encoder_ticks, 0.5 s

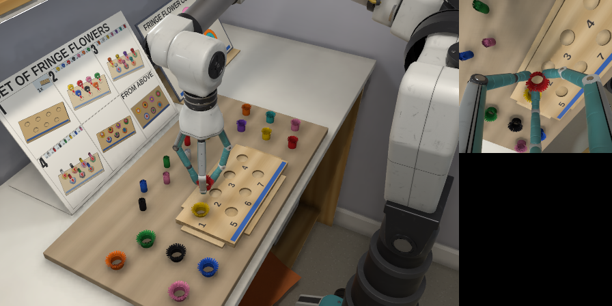R joints 103 10 -102 100 -83 78 86, 404 111 75, 1 0 -100, -100 -4 -1, 21, tips 0 -14 199, 16 9 199, -15 9 199. Torso joints 310. Base. Camera 9 676 756, 38 -65 -66, -86 -51 0
3224,2162,888,3186,1101,2938,3026,21,0,-14,199,16,9,199,-15,9,199,310,0,0,2048

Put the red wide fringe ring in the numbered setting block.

3219,2194,878,3237,1090,2931,3046,6,0,-12,199,10,8,197,-10,7,198,310,0,0,2048
